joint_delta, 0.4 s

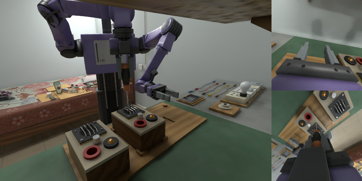R joints 126 5 54 69 -16 -95 86, 559 -22 1081, 0 0 -100, -19 -98 0, 30. L joints 111 13 27 122 -113 -132 23, 524 203 948, 94 35 -6, 35 -94 0, 54. Torso joints 760. Camera 1036 -143 1184, -90 30 -32, 32 95 -4

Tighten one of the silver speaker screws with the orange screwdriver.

R421537627487406417012471
